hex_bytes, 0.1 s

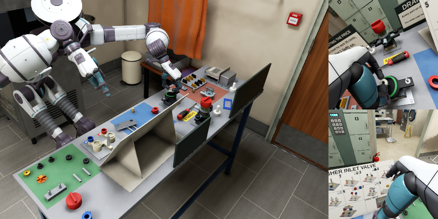R -207 580 913, 47 87 16, 33 0 -95, 86, tips 22 -14 152, 22 130 153, 8 55 93. L 94 819 1273, 0 100 0, -90 0 44, 6, tips 25 -38 134, 27 -73 135, 9 -56 79. Base. Camera 915, 4 60 80, 100 -6 0

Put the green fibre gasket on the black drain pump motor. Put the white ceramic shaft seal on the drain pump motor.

76E83181380080080053F80182A80E7FF7D980D8008008007FA7F680E800800800FFF800800800800800800800800800800800800
